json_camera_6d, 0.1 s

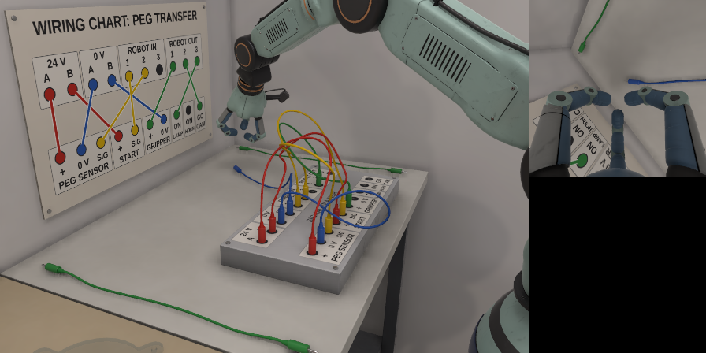R -58 -106 1211, -17 63 76, -22 72 -65, 22, tips 0 -19 132, 17 9 133, -16 9 133. Base. Camera 436, -1 -93 -36
{"arm": {"position": [-0.058, -0.106, 1.211], "rotation": [0.961, 0.276, -0.017, -0.220, 0.724, -0.654], "gripper": 0.022, "thumb": [0.000, -0.019, 0.132], "index": [0.017, 0.009, 0.133], "middle": [-0.016, 0.009, 0.133]}, "base": [0.000, 0.000, 0.000]}

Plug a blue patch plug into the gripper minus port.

{"arm": {"position": [-0.062, -0.079, 1.233], "rotation": [0.977, 0.049, 0.210, 0.086, 0.803, -0.590], "gripper": 0.022, "thumb": [0.000, -0.019, 0.133], "index": [0.017, 0.009, 0.133], "middle": [-0.016, 0.009, 0.133]}, "base": [0.000, 0.000, 0.000]}
